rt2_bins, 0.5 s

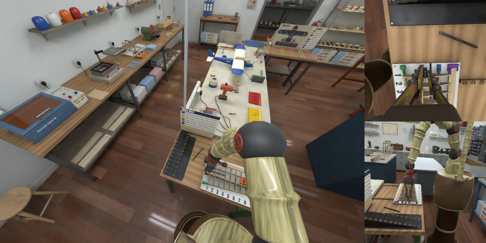R 397 261 96, 0 1 -100, 96 29 0, 11. Base. Camera 39 240 1040, 51 36 -78, 58 -82 0

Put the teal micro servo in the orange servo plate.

0 145 81 129 128 130 54 255 128 128 128
